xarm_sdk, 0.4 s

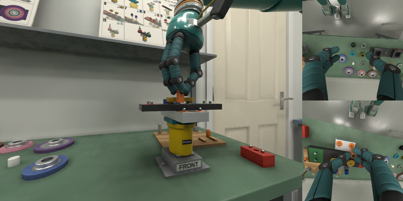R 365 -154 186, -2 11 -99, -21 97 11, 4, tips 0 -12 145, 12 8 146, -12 10 146. L 320 210 233, 0 -1 -100, 4 100 -1, 64, tips 0 41 145, 12 -40 147, -12 -40 147. Base. Head -18 0. Camera 185 -28 159, 95 -31 0, -31 -95 0
right.set_servo_cartesian([365.2, -153.5, 186.1, 173.4, 0.1, -167.9])
right.set_gripper_position(27)
right.move_thumb(0.0, -12.0, 145.1)
right.move_index(11.5, 8.4, 146.1)
right.move_middle(-11.5, 9.8, 146.5)
left.set_servo_cartesian([320.0, 210.1, 233.4, -179.4, 0.2, 177.6])
left.set_gripper_position(431)
left.move_thumb(0.0, 41.1, 145.2)
left.move_index(11.5, -39.9, 146.5)
left.move_middle(-11.5, -39.9, 146.6)
base.move(0.0, 0.0, 0.0)
head.move(-18.0, 0.1)

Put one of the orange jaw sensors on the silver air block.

right.set_servo_cartesian([362.7, -154.2, 183.0, 173.7, 0.6, -167.9])
right.set_gripper_position(0)
right.move_thumb(0.0, -3.2, 141.3)
right.move_index(11.5, 2.5, 143.8)
right.move_middle(-11.5, 2.2, 143.5)
left.move_thumb(0.0, 40.9, 145.2)
left.move_index(11.5, -39.4, 146.5)
left.move_middle(-11.5, -39.3, 146.6)
base.move(-0.2, 0.1, 0.0)
head.move(-17.9, 0.1)
